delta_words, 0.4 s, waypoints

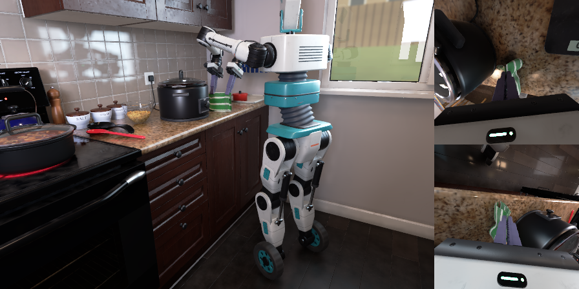R 57 206 1618, -32 89 -32, -47 -45 -76, 4. L -34 206 1674, -14 89 -43, 47 45 76, 3. Base. Camera 1226, -1 31 95, 100 3 0

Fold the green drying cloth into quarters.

R right 16 down 16 away 24 tipnear 7 tipleft 4 close 2 L right 14 down 16 away 24 tipnear 6 tipleft 4 close 2 B500500500
